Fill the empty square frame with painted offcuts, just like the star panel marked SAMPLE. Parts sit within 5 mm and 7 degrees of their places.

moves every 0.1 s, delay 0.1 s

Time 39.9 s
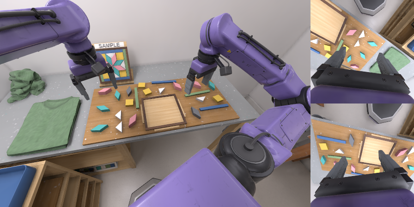C550 R544586345500600500416500445094e610567308 L449576328500600500416500445094e433516246

hold
R500498500 L500498500
R500492500e500492500 L500492500e500492500
R500484500e500483500 L500483500e500483500
R500474499e500475500 L500475500e500475500
R500468499e499473502 L500468499e501472500
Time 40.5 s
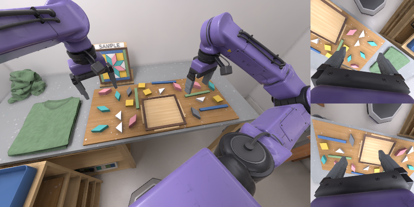C550 R544586345500600500416500445094e610567308 L449576328500600500416500445094e433516246

R500467499e498472502 L500468499e501472499
R499469500e498473502 L500469500e501473499
R499472500e499474501 L500473500e500474500
R500474500e500474500 L500475500e500474500
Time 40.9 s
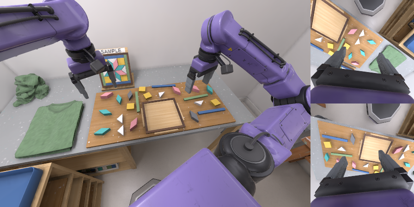C550 R544584345500600500416500445094e609567309 L449575328500600500416500445094e433516246

R500474500e500474500 L500474500e500474500
R500474500e500474500 L500474499e500474500
R500474500e500474500 L500474499e500474500
R500479500e501474498 L500479500e499475500
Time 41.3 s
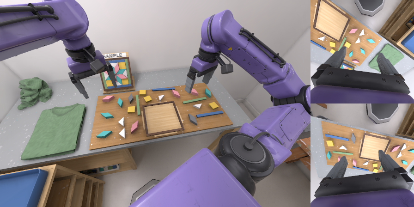C550 R544584345500600500416500445094e609567309 L449574328500600500416500445094e433516246

R500486500e502479497 L499486500e499480501
hold
hold
L500499500
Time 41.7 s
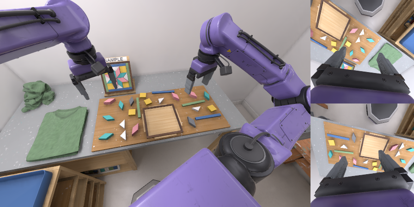C550 R544586345500600500416500445094e610567308 L449576328500600500416500445094e433516246

hold
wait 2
B500500499
B500500493
B500500482
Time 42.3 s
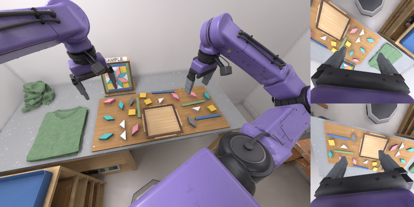C550 R544586345500600500416500445094e610567308 L449576328500600500416500445094e433516246

B500500469
L502500500 B500500457
R502500499 B500500447
R502500499 L502500500 B500500439
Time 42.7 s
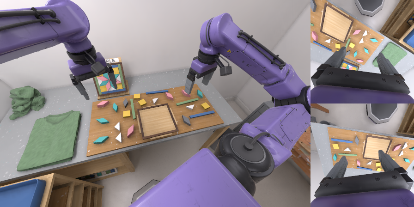C550 R544586345500600500416500445094e610567308 L449576328500600500416500445094e433516246

B500500432
R501499499 L501499500 B500500426
B500500422
B500500421
